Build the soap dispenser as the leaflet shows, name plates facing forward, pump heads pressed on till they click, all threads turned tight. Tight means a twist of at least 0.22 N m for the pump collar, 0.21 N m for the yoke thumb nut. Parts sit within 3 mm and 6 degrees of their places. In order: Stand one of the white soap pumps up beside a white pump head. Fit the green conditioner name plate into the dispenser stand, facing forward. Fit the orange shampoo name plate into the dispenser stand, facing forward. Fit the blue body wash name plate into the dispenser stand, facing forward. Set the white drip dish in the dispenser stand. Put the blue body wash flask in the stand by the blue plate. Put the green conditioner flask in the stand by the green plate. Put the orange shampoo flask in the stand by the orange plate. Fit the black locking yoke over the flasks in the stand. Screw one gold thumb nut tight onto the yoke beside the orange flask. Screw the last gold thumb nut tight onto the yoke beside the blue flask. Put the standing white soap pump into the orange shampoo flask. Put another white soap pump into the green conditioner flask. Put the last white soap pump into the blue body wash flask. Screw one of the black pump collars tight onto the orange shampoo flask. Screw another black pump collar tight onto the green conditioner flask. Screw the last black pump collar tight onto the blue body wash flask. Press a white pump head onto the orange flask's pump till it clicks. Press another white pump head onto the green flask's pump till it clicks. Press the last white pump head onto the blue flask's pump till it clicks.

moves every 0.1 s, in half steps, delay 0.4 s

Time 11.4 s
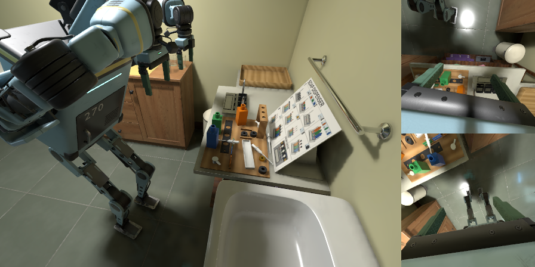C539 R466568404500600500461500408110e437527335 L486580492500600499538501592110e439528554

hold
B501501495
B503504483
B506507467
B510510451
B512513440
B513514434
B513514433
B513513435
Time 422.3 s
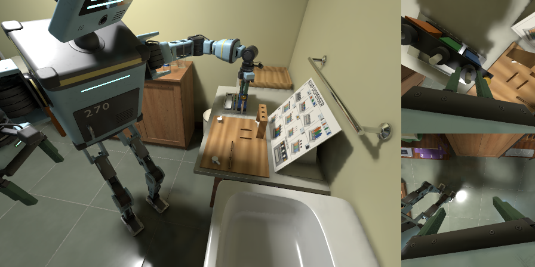C539 R408587321515599501505500400110e331558300 L568625502499600500494500400033e498569535

L501500501500454500508e497508500
L501500501501408499500
L501500501501390499500
L500500500501392499500
L500500500500392500500e501504499
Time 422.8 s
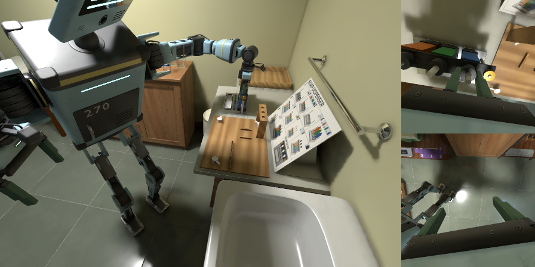C539 R408587321515599501505500400110e331558300 L568625502499600501480500402033e498569535

L500500500500392500500
L500500500501392499500
L500500500501392499500e501506499
L500500500500392500500
L500500500500390500500
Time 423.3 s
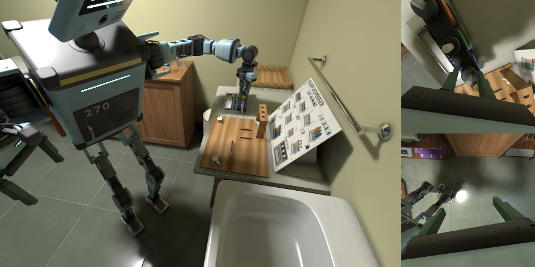C539 R408587321515599501505500400110e331558300 L568625502499600500572501431041e498570535

L500500500501390499500e500502500
L500500500501392499500
L500500500500392500500
L500500500500392500500e501502499
L500500500500392500500
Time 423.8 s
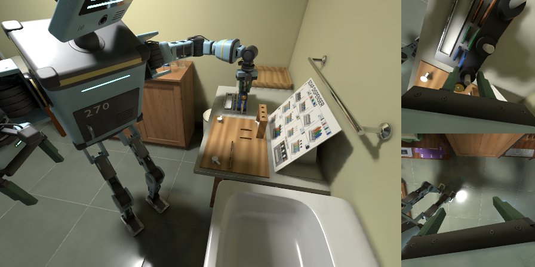C539 R408587321515599501505500400110e331558300 L568625502499600500597501526041e498570535

L500500500500392500500e501504499
L500500500500392500500
L500500500501392499500
L500500500503392500500e501502499
L501500499500392500500
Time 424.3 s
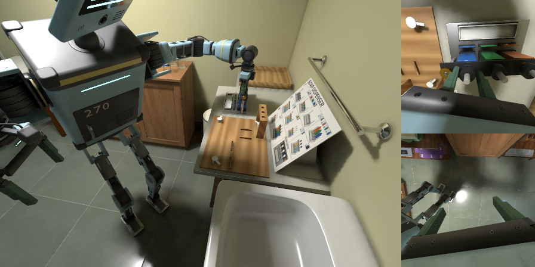C539 R408587321515599501505500400110e331558300 L568625502499600500529500596041e498571535

L501500499500392500500e497506500
L500500500500392500500
L500500500501392499500
L499500501501392499500e500504500
L500500500500394500500
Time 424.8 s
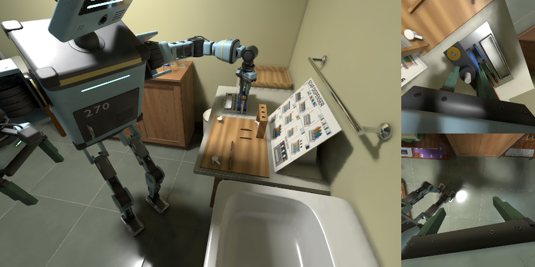C539 R408587321515599501505500400110e330558300 L569625502499600500433499574041e498571534

L500500500500392500500
L500500500501390499500e501506499
L499500499501408499489
L499500499500484500500
L500500500499564501500
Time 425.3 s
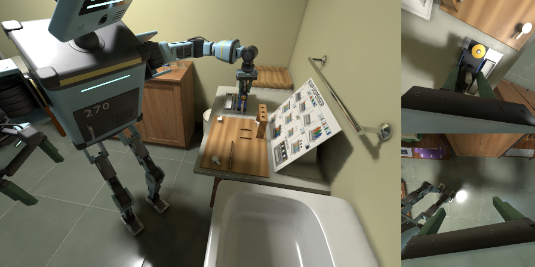C539 R408587321515599501505500400110e330558300 L569625502499600500402499482041e498571534

L500502500499600501500e500498500
L500502500499608501500
L500502500499610501500e501504499
L500500500499608501500
L497500500499608501500
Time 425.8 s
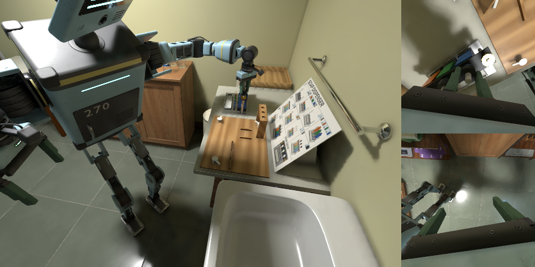C539 R408587321515599501505500400110e331558300 L569625502499600500406499467033e498571534

L497500500499608501500
L499502501500610503500e501500499
L500502500501610501500
L500500500501608501500
L499500501501602501500e501500499
